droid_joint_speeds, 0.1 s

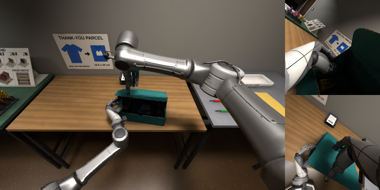R joints 81 24 -62 97 67 -101 91, 624 66 1056, -33 4 -94, 93 -13 -34, 100, tips 9 -7 134, 25 109 136, 7 109 136, -11 110 132. L joints 14 19 -43 93 -70 -65 172, 661 140 929, 95 -31 -7, -32 -94 -15, 0, tips 18 -45 133, 25 -59 135, 6 -58 134, -11 -52 130. Torso joints 739. Base. Head 0 42. Camera 140 1 1445, 74 0 -67, 0 -100 0

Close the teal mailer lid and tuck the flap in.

[-0.02, -0.06, -0.04, -0.04, -0.05, 0.03, 0.02, 0.02, 0.000, 0.000, 0.000, 0.000, 0.000, 0.000, 0.000, 0.000, 0.000, 0.000, 0.000, 0.000, 0.00, 0.00, 0.00, 0.00, 0.00, 0.00, 0.00, 1.00, 0.000, 0.000, 0.000, 0.002, 0.018, -0.012, 0.000, 0.000, 0.000, 0.000, 0.000, 0.000, 0.000, 0.000, 0.000, 0.00, 0.00, 0.00]
